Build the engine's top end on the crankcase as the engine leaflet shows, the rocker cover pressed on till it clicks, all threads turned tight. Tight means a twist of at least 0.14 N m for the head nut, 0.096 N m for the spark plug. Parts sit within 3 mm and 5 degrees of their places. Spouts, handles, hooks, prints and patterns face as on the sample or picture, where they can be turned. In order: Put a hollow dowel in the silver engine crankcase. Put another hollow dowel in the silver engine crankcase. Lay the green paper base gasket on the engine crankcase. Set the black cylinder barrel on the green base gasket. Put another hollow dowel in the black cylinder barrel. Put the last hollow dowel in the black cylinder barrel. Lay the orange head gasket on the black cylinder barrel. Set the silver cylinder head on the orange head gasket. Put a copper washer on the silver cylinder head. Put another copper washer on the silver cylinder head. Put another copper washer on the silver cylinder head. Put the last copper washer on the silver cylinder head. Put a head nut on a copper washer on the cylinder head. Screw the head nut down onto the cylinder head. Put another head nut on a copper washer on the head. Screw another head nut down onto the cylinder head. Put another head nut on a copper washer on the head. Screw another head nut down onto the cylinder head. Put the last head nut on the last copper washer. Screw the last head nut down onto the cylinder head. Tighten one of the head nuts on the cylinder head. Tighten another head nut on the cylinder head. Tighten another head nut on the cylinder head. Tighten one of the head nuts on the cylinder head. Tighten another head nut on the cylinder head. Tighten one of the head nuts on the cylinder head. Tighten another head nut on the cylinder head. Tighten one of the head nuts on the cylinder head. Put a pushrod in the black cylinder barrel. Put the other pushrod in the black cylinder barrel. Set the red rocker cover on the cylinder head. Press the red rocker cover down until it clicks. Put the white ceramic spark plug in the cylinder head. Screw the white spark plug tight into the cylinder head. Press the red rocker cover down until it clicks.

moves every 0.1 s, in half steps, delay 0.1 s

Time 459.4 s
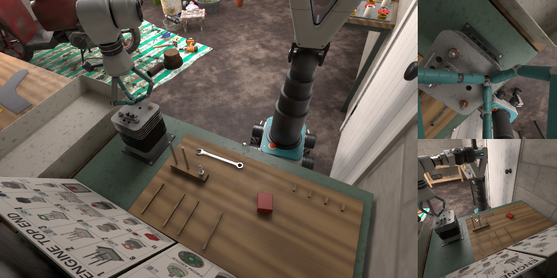C551 R429629389500600500530500595010t500489668i510506667m490505667e443563480

R504496502500568500500t500510494
R504496502500610500500t500508496
R504498502500636500500t500506498
R504498502500646500500i488494492
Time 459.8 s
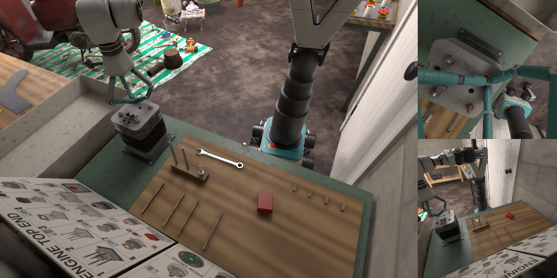C551 R429629389500600500555500583007t500492664i510505667m491506667e443563480

R504498502500648500500e498492504
R504498502500648500500
R504498502500648500500
R503498504500648500500
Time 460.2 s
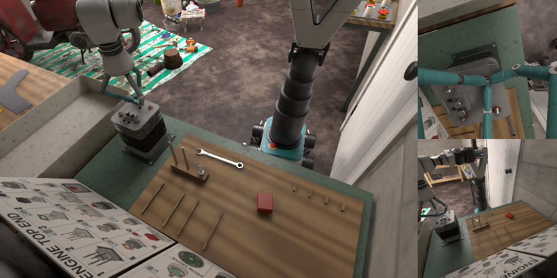C551 R429629389500600500599500517007t500492664i509505666m491505666e443562480

R503498504500650500500
R503498504500650500500
R503498504498650499500t500506499i487494492m512493492
R503498504498648499500
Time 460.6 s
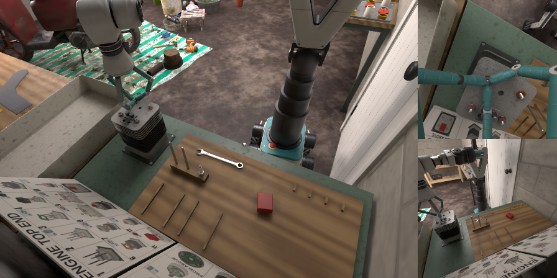C551 R428629389500600500579500438007t500492664i509505666m491505667e443562480

R504498502498648499500
R504500502500648500500
R504500502500650500500
R504500502500650500500
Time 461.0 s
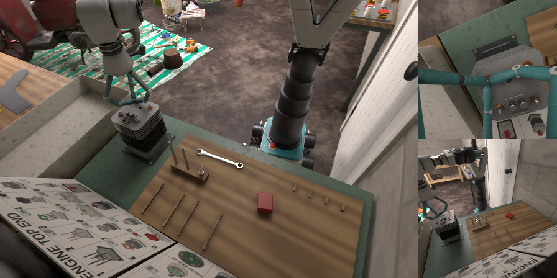C551 R428628389500600500508500400007t500492665i509506667m491506667e443562480

R504500502498650499500t500504499i487494491m512492491
R504500502498650499500
R504500502498648499500
R504498502500648500500
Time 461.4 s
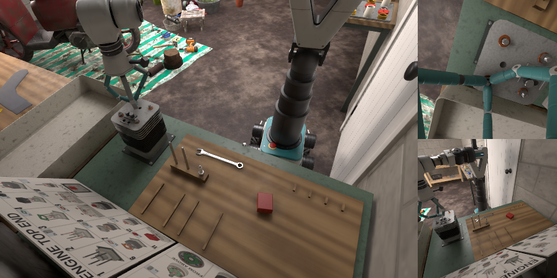C551 R428629389500600500431500428007t500492665i509506667m491506667e443563480

R504498502500648500500
R504498502500650500500
R504498502500650500500i486494490m513493490
R504500502500650500500
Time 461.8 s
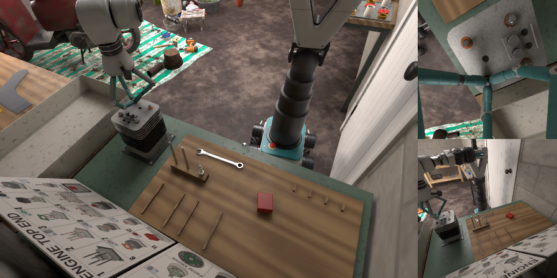C551 R428628389500600500400500502007t500492665i509505667m491506667e443563480

R504500502499648502500t500503500
R504498502499624502500
R504498502499580502500
R504500502t500502500i493497496m507496496
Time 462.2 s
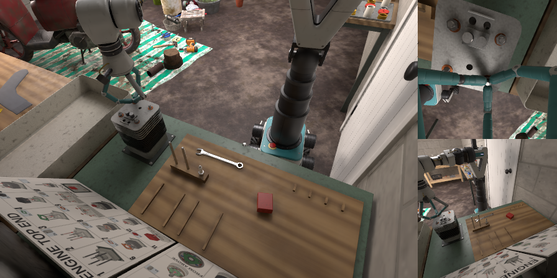C551 R428628389500600500432500574007t500492665i509505667m491506666e443563480

R504500502500510500500t500501499i500500501m500500501
R504500502500474500500t500499499i501500500m499501500
R504500502500428500500t500498499i502501500m498501500
R504500502500388500500t500497500i503501500m497502500
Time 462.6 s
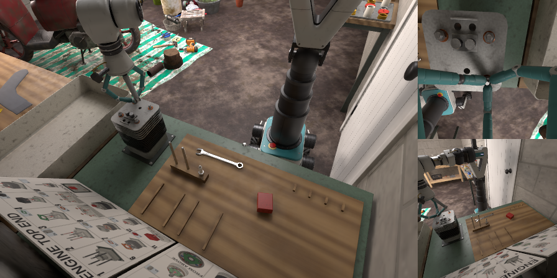C551 R428628389500600500443500582007t500491665i510505667m491505666e443563480

R504498502499364502500i503502500m497502500
R502498501499356502500t500498500i502501500e499494502
R502498501499352502500t500498500
R503496499500352500500t500499500
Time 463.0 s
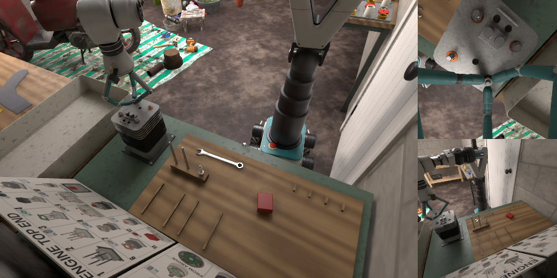C551 R429629390500600500404500529015t500488665i513507667m488508666e443563481

R504496500500352500500t500499501
R503496499500352500500t500499502i500500501m499500501
R502496501500352500500t500498502
R504500502502350501500
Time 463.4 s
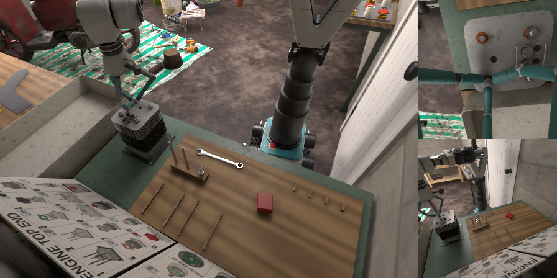C551 R428628389500600499414500449016t500487666i512508666m487508667e443562481

R502498501501350503500
R504498502499352502500
R504496502500352500500
R504496502500352500500
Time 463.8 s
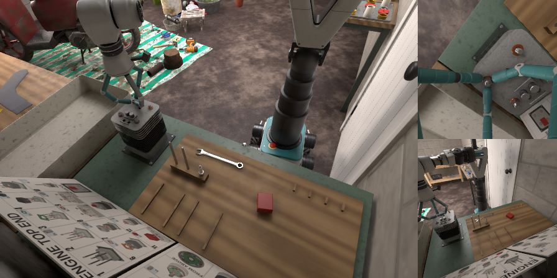C551 R428629389500600500480500402018t500485667i513508668m487508667e443562481

R502496501500352500500
R502496501499352502500
R502498501499352502500
R502498501499352502500
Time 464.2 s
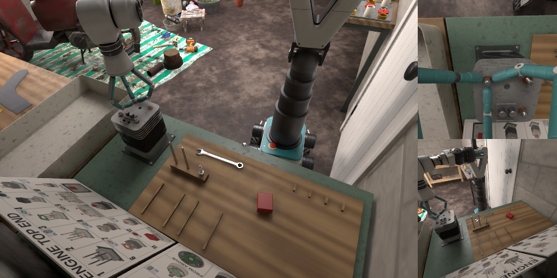C551 R429629389500600500558499419018t500485667i513508668m487508667e443563481

R504498502501350503500
R504500500502350501500
R504496500501350503500
R502496501500352500500
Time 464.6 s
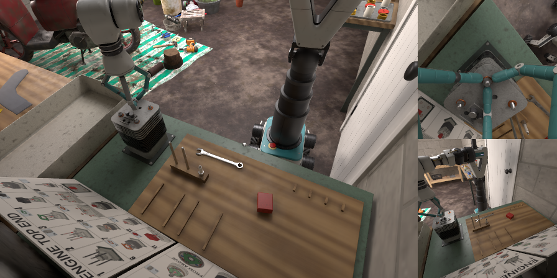C551 R429629389500600500599500489018t500485667i513508668m487508667e443563481

R504496502500352500500e497492501
R504496502500352500500
R502496501499352502500
R502496501499376502500
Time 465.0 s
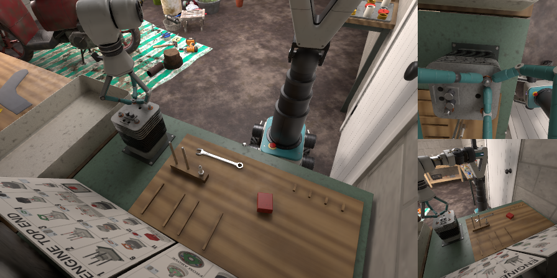C551 R429629389500600500576500566018t500485667i513508668m487508667e443562480

R502498501499420502500
hold
hold
hold
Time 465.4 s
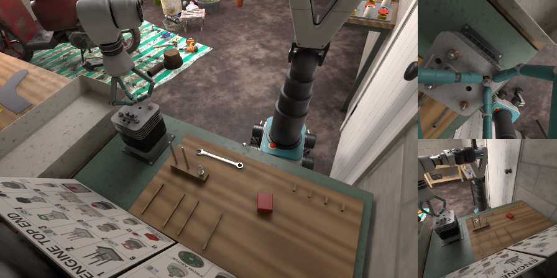C551 R428629389500600500531500595018t500485667i513508668m487508667e443562481

hold
Rt500502500i497499500m502499500
Rt500504500i496498500m504498500
Rt500504500i496497500
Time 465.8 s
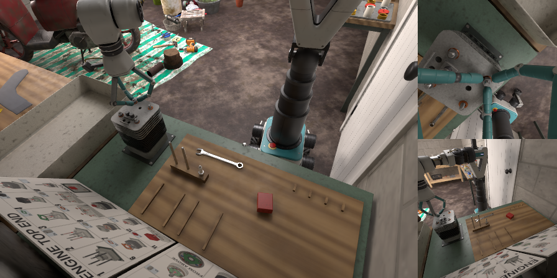C551 R428629389500600500529500596015t500486667i512507668m488507667e443562481

Rt500504500i496498500m504497500
Rt500502499i497498498m502498499
Rt500506496i492496495m507496495
Rt500510493i488493491m512494492
Rt500510493m512493492
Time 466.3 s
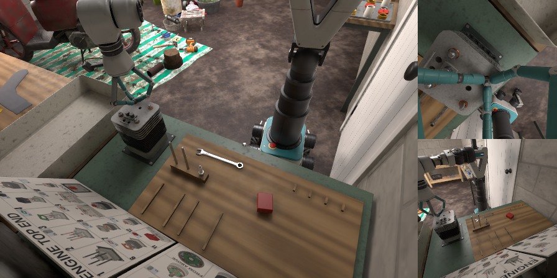C551 R428629389500600500530500596009t500489666i509506667m490506667e443562481

R504496502500508500500t500508495i488493492
R504498502500546500500t500506498
R504498502500590500500t500505498i487494492
R504498502500624500500
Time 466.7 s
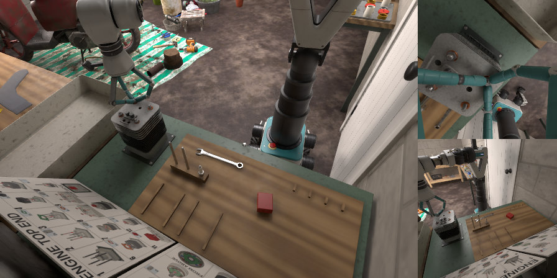C551 R428629389500600500541501591007t500492664i509505667m491506667e443562481

R504498502500640500500
R504498502501646498500
R504498502501648498500
R504498502500648500500
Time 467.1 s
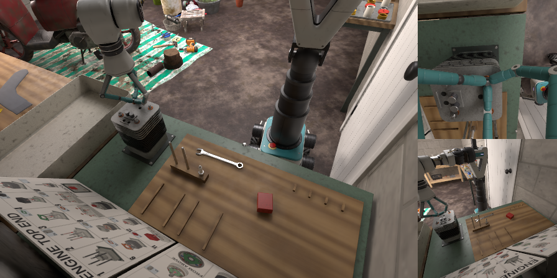C551 R429629389500600500593500537007t500491664i509505667m491506667e443562481

R502498501500648500500
R504498502500648500500t500505498i487495491m512493491
R504498502498648499500
R504498502498648499500
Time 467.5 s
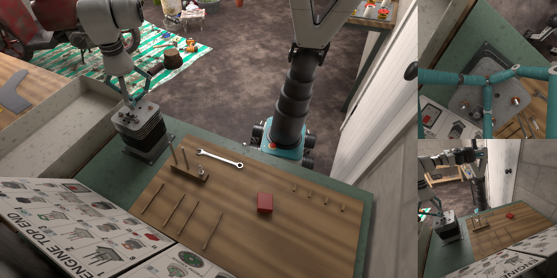C551 R429629389500600500590500457007t500491664i509505667m491506667e443562480

R503498504500648500500
R503496504500648500500
R503496504500648500500t500504499i486495491
R503496504498650499500
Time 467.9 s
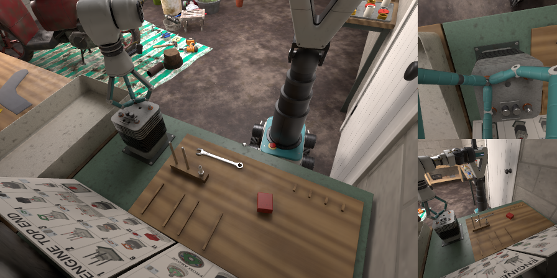C551 R429629389500600500529500404007t500492664i509505667m491506667e443563480

R503496504498650499500
R503496504498650499500
R503496504500648500500
R503496504500648500500
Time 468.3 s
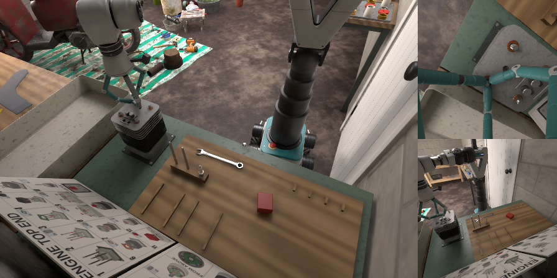C551 R428629389500600500449500414007t500492664i509505667m491506667e443563480

R503496504500648500500t500503500i486495491m513492490
R503496504498648499500
R504498502497648501500
R505498503499648502500
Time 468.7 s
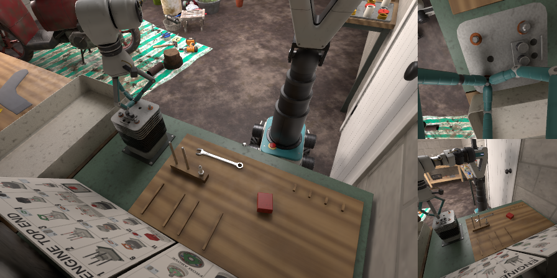C551 R428629389500600500402500479007t500492665i509505667m491506666e443563480

R505498503500642500500i486495490e498492504
R505498503500602500500
R504498502500558500500t500503499i489496493m510495493
R505498503499522502500t500501500i496499498m504498498
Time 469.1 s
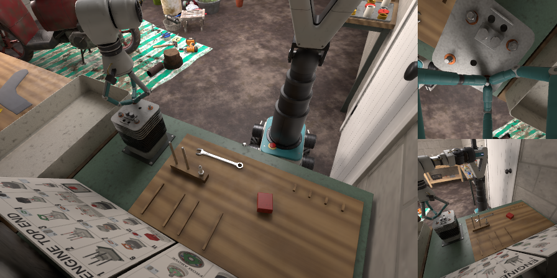C551 R428629389500600500412500548007t500491665i509505667m491506666e443562480

R505498503499498502500t500499500i500500501m499500500
R504498502499456502500i501501500m499501500
R504498502500414500500t500497500i502501500m497501500
R504498502500384500500t500497500i502501500m497502500
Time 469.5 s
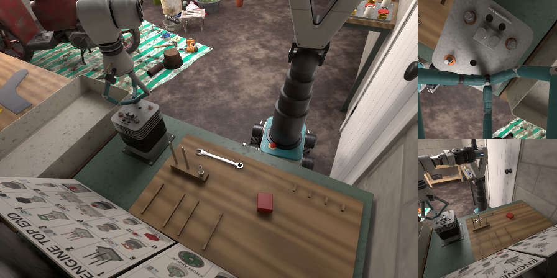C551 R428629389500600500409500542009t500491665i510506667m491506666e443562481

R503498499500370500500t500497500i502501500
R502498501499366502500t500498500i502501500
R502496501499364502500t500499500
R504496502499364502500t500499501m499500501
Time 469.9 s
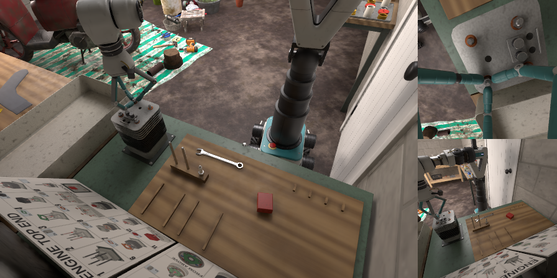C551 R428629389500600500404500472015t500487665i513508667m488508666e443562481

R504496500500362500500t500499501
R504498500502362501500t500498502
R503498499502362501500
R502498501500364500500m499500500
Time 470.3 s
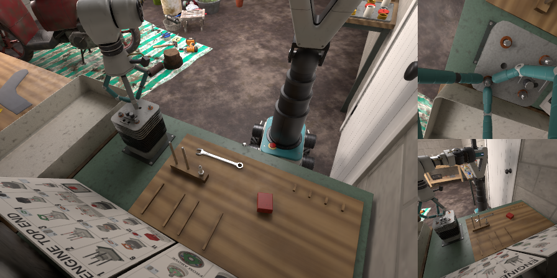C551 R429629389500600500450500413017t500485667i513508667m487508667e443562481

R502496501500372500500
R502496501500406500500
hold
hold
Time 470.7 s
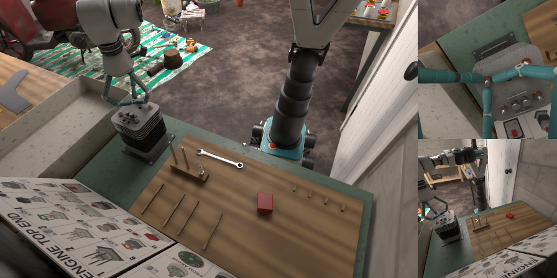C551 R429629389500600500512500401018t500485667i513508667m487508667e443563480

hold
hold
R504498502
R504488502
R504472502
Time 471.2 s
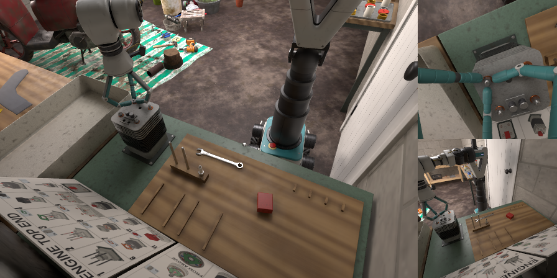C551 R429629389500600500518500402018t500485667i513508667m487508667e443563480

R516452499499494502500
R541440494499484502500
R572448488500470500500t500498500i502501500m498501500
R595468482500462500500
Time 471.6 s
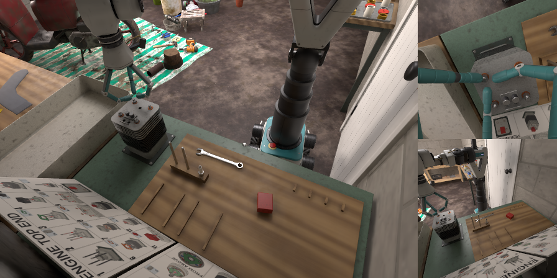C551 R432622389500600499522500402018t500485667i513508667m487508667e443562480

R609492478500456500500t500498500
R615508479500452500500e497510476
R615518479500452500500
R615524479501450498500
